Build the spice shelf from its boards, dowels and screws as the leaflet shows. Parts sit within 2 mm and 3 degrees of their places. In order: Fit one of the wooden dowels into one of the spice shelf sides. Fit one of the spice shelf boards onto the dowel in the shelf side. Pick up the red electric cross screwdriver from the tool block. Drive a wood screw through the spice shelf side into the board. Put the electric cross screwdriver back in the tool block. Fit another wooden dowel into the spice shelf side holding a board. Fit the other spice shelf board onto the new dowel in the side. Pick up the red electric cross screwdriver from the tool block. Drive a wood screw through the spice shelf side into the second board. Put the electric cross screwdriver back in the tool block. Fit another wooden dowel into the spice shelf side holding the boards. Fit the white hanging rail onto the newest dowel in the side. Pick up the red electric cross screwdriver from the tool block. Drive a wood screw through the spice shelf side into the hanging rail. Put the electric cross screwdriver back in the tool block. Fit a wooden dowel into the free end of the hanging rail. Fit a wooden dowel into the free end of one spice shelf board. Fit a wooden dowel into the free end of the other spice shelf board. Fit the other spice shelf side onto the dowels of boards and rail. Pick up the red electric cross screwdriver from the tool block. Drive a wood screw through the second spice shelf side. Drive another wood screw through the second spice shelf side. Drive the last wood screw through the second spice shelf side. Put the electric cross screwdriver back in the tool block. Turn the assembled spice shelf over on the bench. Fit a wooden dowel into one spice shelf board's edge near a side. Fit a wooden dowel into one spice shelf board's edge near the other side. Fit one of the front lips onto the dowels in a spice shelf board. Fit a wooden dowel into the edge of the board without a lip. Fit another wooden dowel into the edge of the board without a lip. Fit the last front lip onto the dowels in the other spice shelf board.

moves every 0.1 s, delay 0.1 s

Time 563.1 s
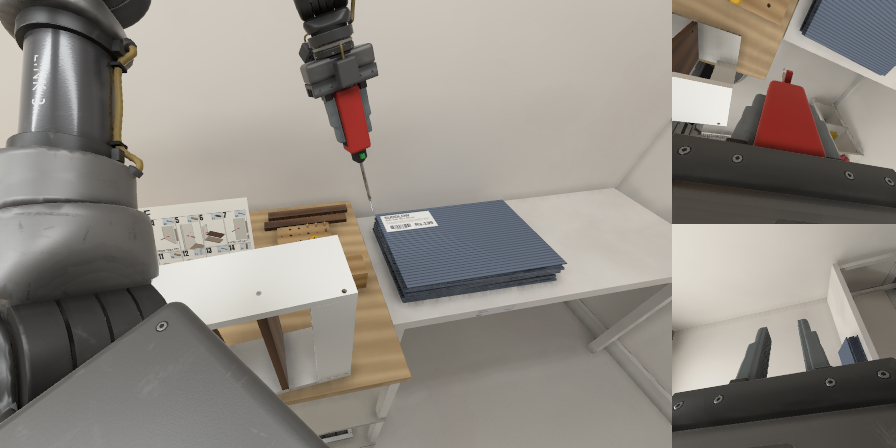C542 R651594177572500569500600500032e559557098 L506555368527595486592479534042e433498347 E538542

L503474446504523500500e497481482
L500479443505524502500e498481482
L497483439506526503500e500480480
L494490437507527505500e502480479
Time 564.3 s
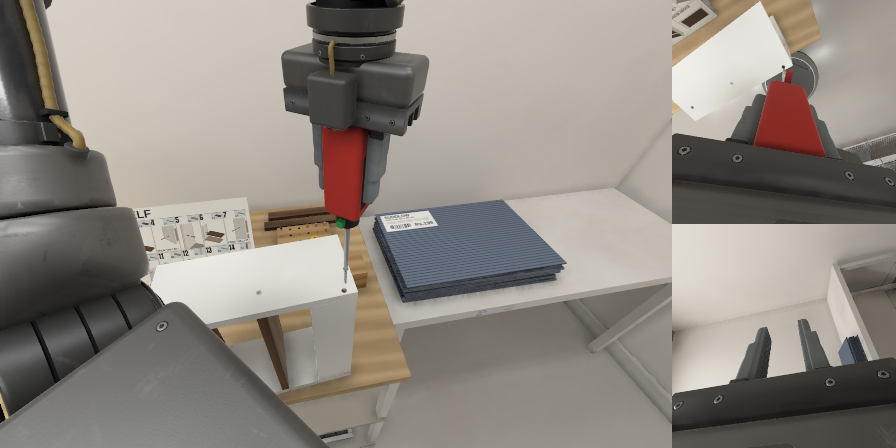C542 R651594177572500569500600500032e559557099 L501546313500600500588500452042e436477326 E538542

hold
hold
L500499499
hold
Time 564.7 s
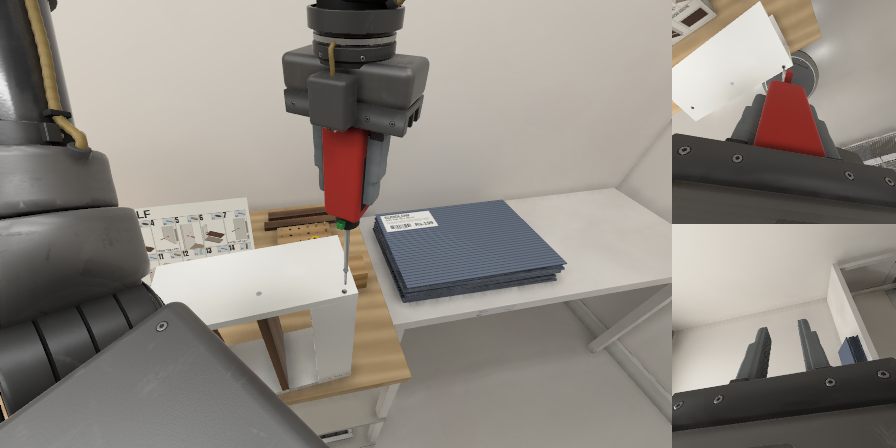C542 R651594177572500569500600500032e559557098 L501546313500600499588500452042e437478327 E538542

L500499499
hold
hold
hold
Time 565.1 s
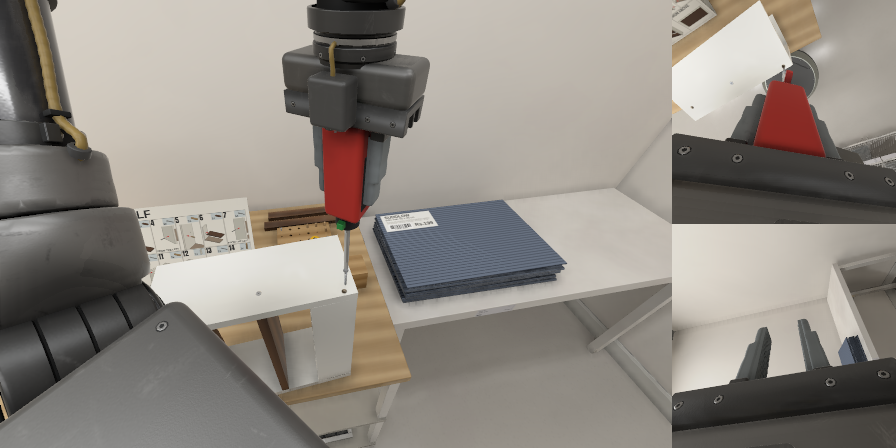C542 R651594177572500569500600500032e559557098 L501546312500600499588500452042e437478327 E538542

hold
L499501500
L499502500
L499505500
L500506500
